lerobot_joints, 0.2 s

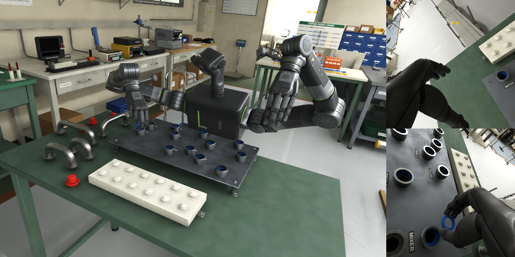R joints 133 63 -82 114 113 -76 1, 463 -190 963, 1 0 -100, 57 82 0, 25, tips 15 26 124, 23 65 125, 6 67 126, -10 41 57, -22 41 51. L joints 156 56 -81 90 97 -108 36, 473 314 1135, 0 0 -100, -100 0 0, 96, tips 15 12 123, 21 -106 124, 4 -106 125, -13 -107 122, -28 -104 102. Torso joints 102. Base. Camera 1240 398 1411, -83 -37 -43, -44 89 8
{"right_j1.pos": 133.0, "right_j2.pos": 62.5, "right_j3.pos": -81.6, "right_j4.pos": 113.5, "right_j5.pos": 113.2, "right_j6.pos": -75.6, "right_j7.pos": 1.5, "right_grip.pos": 26, "right_thumb_x.pos": 14.8, "right_thumb_y.pos": 25.9, "right_thumb_z.pos": 124.2, "right_index_x.pos": 23.4, "right_index_y.pos": 64.7, "right_index_z.pos": 125.2, "right_middle_x.pos": 5.9, "right_middle_y.pos": 66.7, "right_middle_z.pos": 125.6, "right_ring_x.pos": -9.8, "right_ring_y.pos": 41.1, "right_ring_z.pos": 56.9, "right_little_x.pos": -21.6, "right_little_y.pos": 41.4, "right_little_z.pos": 51.2, "left_j1.pos": 155.6, "left_j2.pos": 55.8, "left_j3.pos": -81.5, "left_j4.pos": 90.3, "left_j5.pos": 96.7, "left_j6.pos": -107.5, "left_j7.pos": 36.1, "left_grip.pos": 100, "left_thumb_x.pos": 15.1, "left_thumb_y.pos": 12.0, "left_thumb_z.pos": 123.1, "left_index_x.pos": 21.1, "left_index_y.pos": -105.7, "left_index_z.pos": 124.2, "left_middle_x.pos": 4.0, "left_middle_y.pos": -106.2, "left_middle_z.pos": 125.3, "left_ring_x.pos": -12.5, "left_ring_y.pos": -106.9, "left_ring_z.pos": 121.5, "left_little_x.pos": -28.1, "left_little_y.pos": -104.4, "left_little_z.pos": 102.2, "t1.pos": 102.3, "forward.pos": 0.0, "left.pos": 0.0, "turn_left.pos": 0.0}

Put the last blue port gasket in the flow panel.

{"right_j1.pos": 133.4, "right_j2.pos": 69.5, "right_j3.pos": -78.3, "right_j4.pos": 122.2, "right_j5.pos": 117.5, "right_j6.pos": -77.3, "right_j7.pos": 1.9, "right_grip.pos": 10, "right_thumb_x.pos": 15.3, "right_thumb_y.pos": 38.8, "right_thumb_z.pos": 121.0, "right_index_x.pos": 22.9, "right_index_y.pos": 59.7, "right_index_z.pos": 123.9, "right_middle_x.pos": 5.9, "right_middle_y.pos": 59.5, "right_middle_z.pos": 123.2, "right_ring_x.pos": -9.8, "right_ring_y.pos": 42.0, "right_ring_z.pos": 55.9, "right_little_x.pos": -20.8, "right_little_y.pos": 40.8, "right_little_z.pos": 51.8, "left_j1.pos": 155.6, "left_j2.pos": 55.8, "left_j3.pos": -81.5, "left_j4.pos": 90.3, "left_j5.pos": 96.7, "left_j6.pos": -107.5, "left_j7.pos": 36.2, "left_grip.pos": 100, "left_thumb_x.pos": 15.1, "left_thumb_y.pos": 12.0, "left_thumb_z.pos": 123.1, "left_index_x.pos": 21.1, "left_index_y.pos": -105.7, "left_index_z.pos": 124.2, "left_middle_x.pos": 4.0, "left_middle_y.pos": -106.2, "left_middle_z.pos": 125.3, "left_ring_x.pos": -12.5, "left_ring_y.pos": -106.9, "left_ring_z.pos": 121.5, "left_little_x.pos": -28.1, "left_little_y.pos": -104.4, "left_little_z.pos": 102.2, "t1.pos": 102.4, "forward.pos": 0.1, "left.pos": 0.0, "turn_left.pos": 0.0}
